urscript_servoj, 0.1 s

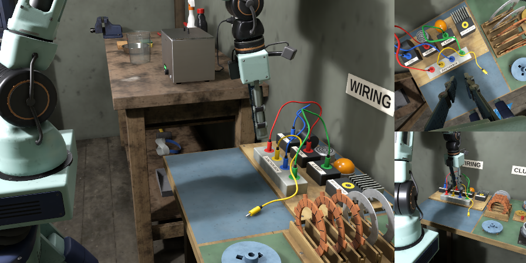R joints -25 20 -24 108 9 44 9, 523 24 164, 16 -3 -99, -21 -98 0, 24. Torso joints 340. Base. Camera 190 -764 516, 21 90 -39, 97 -23 -1
servoj([-0.4308, 0.3573, -0.4271, 1.8903, 0.1522, 0.7645, 0.1516])
rq_move(211)
set_torso([0.340])
set_base([0.000, 0.000, 0.0000])

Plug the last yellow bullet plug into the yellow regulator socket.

servoj([-0.3233, 0.4062, -0.3920, 1.7966, 0.1852, 0.9315, -0.0278])
rq_move(207)
